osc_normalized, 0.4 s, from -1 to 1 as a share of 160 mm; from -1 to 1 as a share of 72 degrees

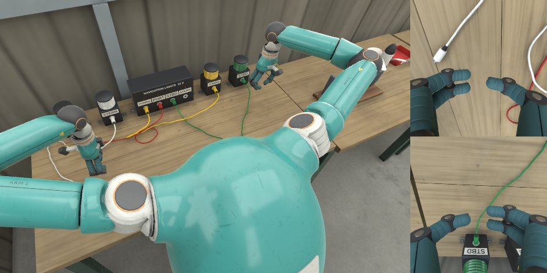R 457 -383 930, 0 1 -100, -10 100 2, 23, tips 0 -20 129, 12 19 131, -12 19 130. L 373 306 883, 1 -2 -100, 99 -16 1, 22, tips 0 20 130, 12 -19 131, -12 -20 131. Base. Camera -175 189 1614, 55 -28 -79, -42 -91 2

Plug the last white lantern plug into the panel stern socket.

[0.000, 0.000, 0.000, 0.000, 0.000, 0.000, 0.64, 0.000, 0.000, 0.000, 0.000, 0.000, 0.000, 0.000, 0.000, 0.000, -0.298, 0.166, -0.030, 0.011, -0.006, -0.450, 0.65, 0.000, 0.000, 0.000, 0.000, 0.000, 0.000, 0.000, 0.000, 0.000, 0.000, 0.000, 0.000]
